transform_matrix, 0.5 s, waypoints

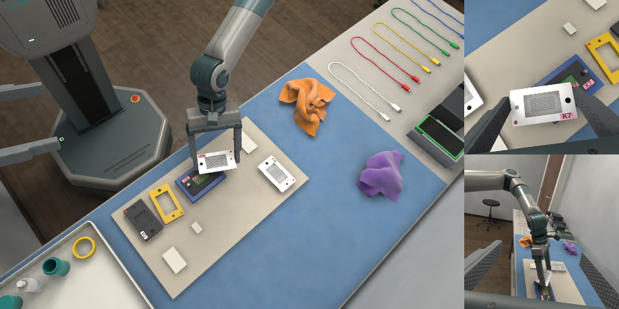R 509 -125 379, 21 96 -21, 97 -19 12, 128. L 659 155 78, 38 -19 -91, -44 -90 0, 103. Camera 937 -75 894, -30 31 -90, 61 79 7
right matrix: -0.079 0.975 0.210 0.509 0.228 -0.187 0.955 -0.125 0.970 0.124 -0.208 0.379; gripper: 0.128
left matrix: 0.813 -0.441 0.380 0.659 -0.399 -0.897 -0.189 0.155 0.424 0.002 -0.906 0.078; gripper: 0.103

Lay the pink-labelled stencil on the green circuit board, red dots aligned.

right matrix: -0.081 0.974 0.210 0.509 0.228 -0.187 0.955 -0.125 0.970 0.125 -0.207 0.379
left matrix: 0.906 -0.046 0.420 0.661 -0.042 -0.999 -0.021 0.112 0.420 0.001 -0.907 0.078; gripper: 0.100
